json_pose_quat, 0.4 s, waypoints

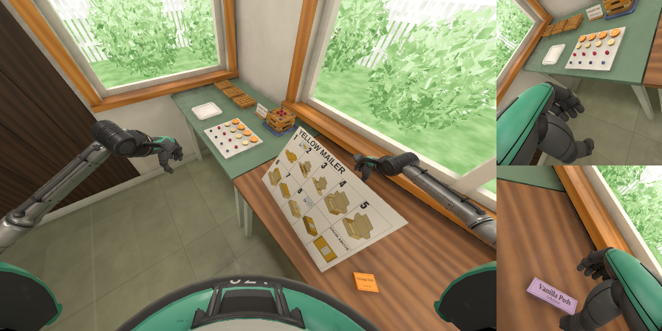R 509 -467 870, -1 -1 -100, 94 -33 -1, 74, tips 15 2 125, 21 92 126, 4 91 125, -13 92 122, -28 92 108. L 458 248 1009, 0 -1 -100, -99 14 0, 42, tips 15 -18 124, 21 -75 125, 4 -75 126, -12 -75 121, -28 -78 110. Base. Head 0 48. Camera 88 0 1429, 65 0 -76, 0 -100 0
{"right": {"position": [0.509, -0.467, 0.870], "rotation": [0.000, -0.816, -0.578, 0.007], "gripper": 0.074, "thumb": [0.015, 0.002, 0.125], "index": [0.021, 0.092, 0.126], "middle": [0.004, 0.091, 0.125], "ring": [-0.013, 0.092, 0.122], "little": [-0.028, 0.092, 0.108]}, "left": {"position": [0.458, 0.248, 1.009], "rotation": [0.003, 0.656, -0.754, 0.001], "gripper": 0.042, "thumb": [0.015, -0.018, 0.124], "index": [0.021, -0.075, 0.125], "middle": [0.004, -0.075, 0.126], "ring": [-0.012, -0.075, 0.121], "little": [-0.028, -0.078, 0.110]}, "base": [0.000, 0.000, 0.000], "head": [-0.001, 0.839]}

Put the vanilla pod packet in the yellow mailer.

{"right": {"position": [0.510, -0.461, 0.849], "rotation": [-0.003, -0.812, -0.583, 0.007], "gripper": 0.063, "thumb": [0.015, 0.010, 0.125], "index": [0.021, 0.084, 0.126], "middle": [0.004, 0.086, 0.125], "ring": [-0.013, 0.087, 0.122], "little": [-0.028, 0.086, 0.109]}, "left": {"ring": [-0.012, -0.076, 0.121]}, "head": [-0.003, 0.839]}
